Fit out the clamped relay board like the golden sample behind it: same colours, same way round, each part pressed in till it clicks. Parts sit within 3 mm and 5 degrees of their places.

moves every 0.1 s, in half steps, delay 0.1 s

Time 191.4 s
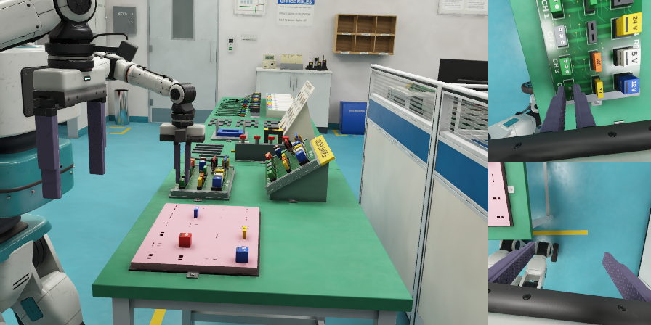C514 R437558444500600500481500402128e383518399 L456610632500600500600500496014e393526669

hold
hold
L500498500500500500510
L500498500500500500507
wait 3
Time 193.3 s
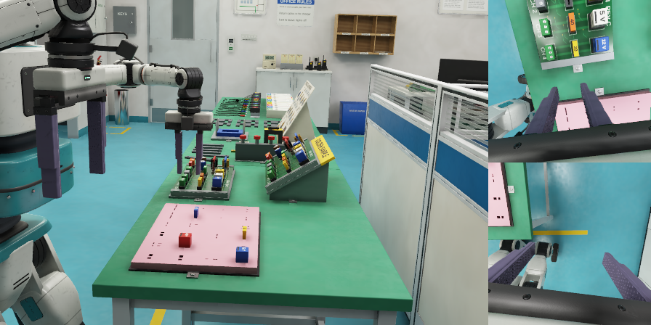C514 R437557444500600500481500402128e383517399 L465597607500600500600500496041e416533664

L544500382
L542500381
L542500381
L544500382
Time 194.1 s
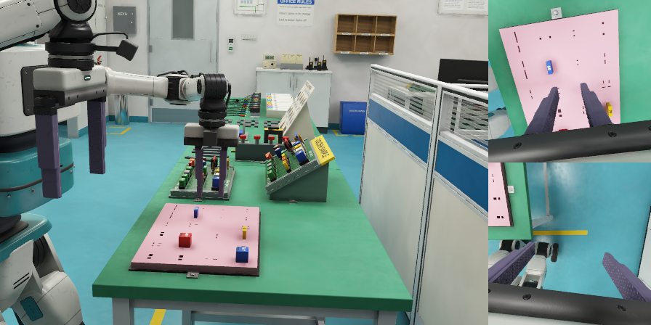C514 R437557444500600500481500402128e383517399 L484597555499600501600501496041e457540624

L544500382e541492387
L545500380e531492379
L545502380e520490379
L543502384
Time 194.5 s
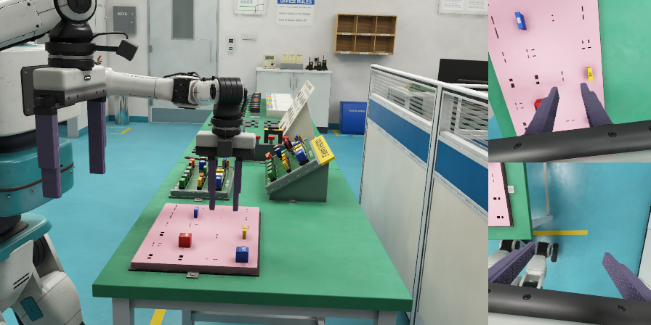C514 R437557444500600500481500402128e383517399 L492597533499600501600501496041e463538604

L540502392
L538506404
L528518428
L519528456
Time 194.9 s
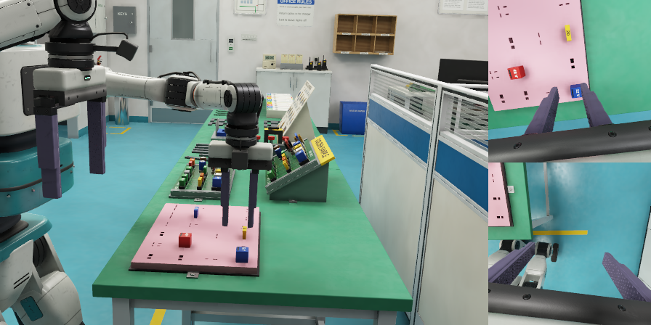C514 R437557444500600500481500402128e383517399 L500598510499600501600501496041e463536577

L512530479
L507526492
L503518499
L502510501
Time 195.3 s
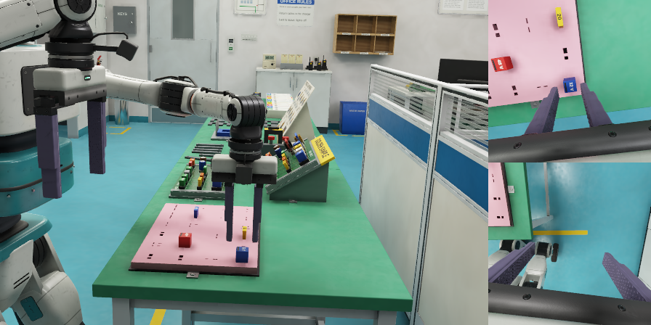C514 R437557444500600500481500402128e383517399 L502604506500600500600500496041e461538569

hold
hold
hold
L500516500500500500493
L502530501
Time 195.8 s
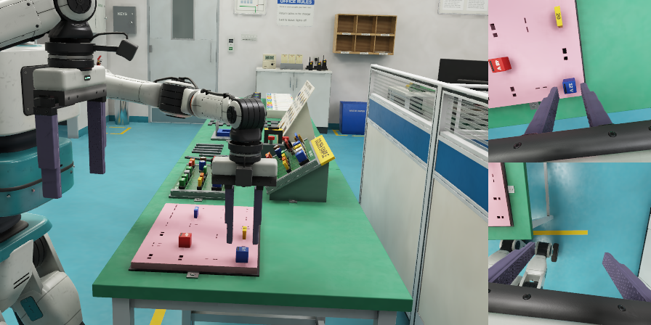C514 R437557444500600500481500402128e383517399 L502605506500600500600500496041e461539569

L502536501
L502528501
L500518500500498500500
hold
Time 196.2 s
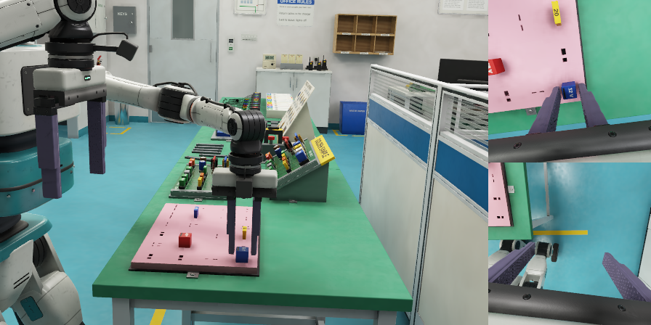C514 R437557444500600500481500402128e383517399 L502612506500600500600500496034e460542568

hold
L500498500500500500465
hold
hold
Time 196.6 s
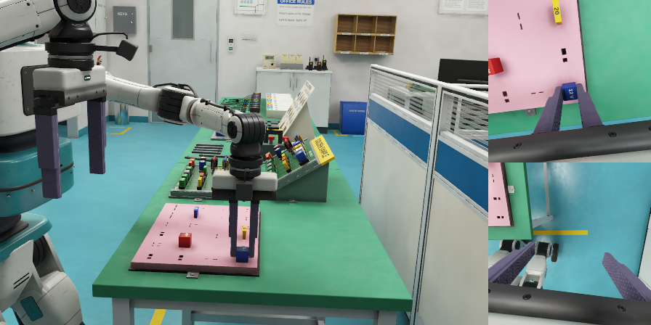C514 R437557444500600500481500402128e383517399 L502612506500600500600500497025e460542568

hold
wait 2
L500488500
L500476500
L499458502
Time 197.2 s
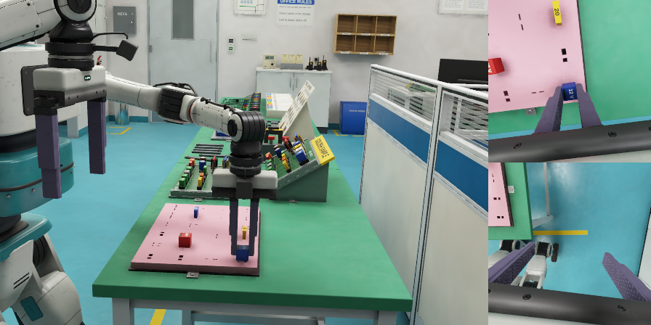C514 R437557444500600500481500402128e383517399 L502610506500600500600500497025e460542568

L500446504
L497440517e510468522
L495444536e514468548
L494454566e516480579
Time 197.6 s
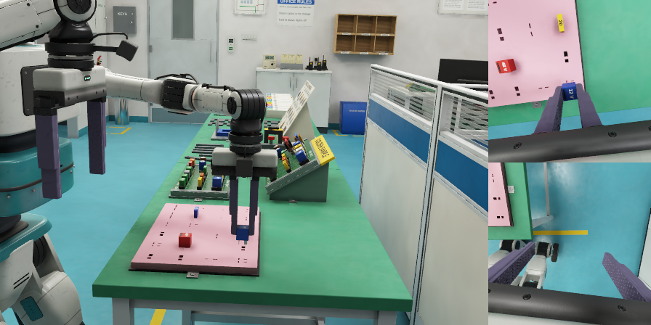C514 R437558444500600500481500402128e383517399 L502598510501600500600499497025e463535575

L489468593
L487484613
L484496625
L484502630
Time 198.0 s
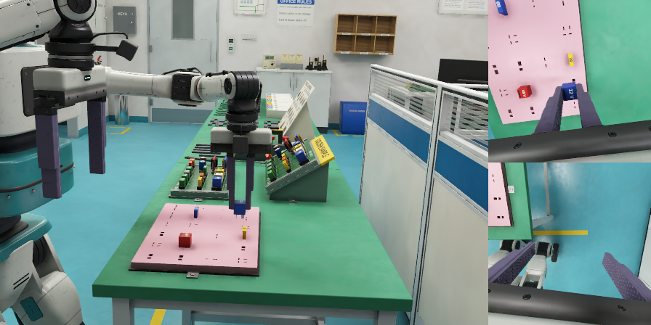C514 R437557444500600500481500402128e383517399 L500593530501600500600499497025e465535592

L484502630
L485502628e465504614
L485502628e457498609
L484500630e449498602
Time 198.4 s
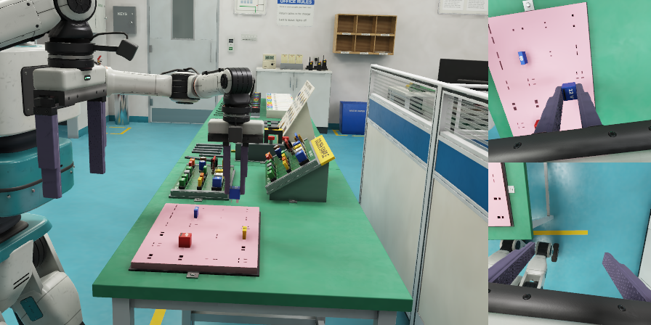C514 R437557444500600500481500402128e383517399 L496593561501600499600499497025e457537625

L484500630e443496597
L485502628
L485502628
L486498626
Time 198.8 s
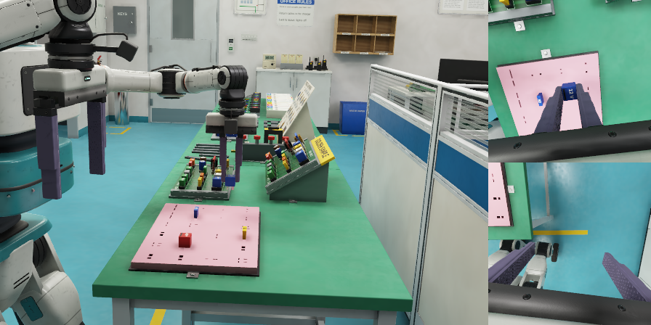C514 R437558444500600500481500402128e383517399 L493593589500600500600500497025e443536645

L485500628
L485500628
L485500628
L486500626
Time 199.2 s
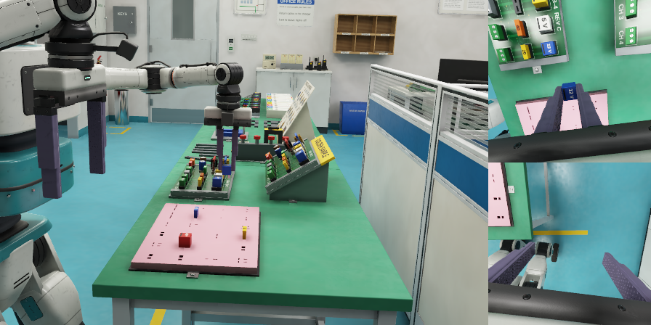C514 R437557444500600500481500402128e383517399 L490593617500600500600500497025e427534658

L488500627
L485500628
L486500626
L486502622
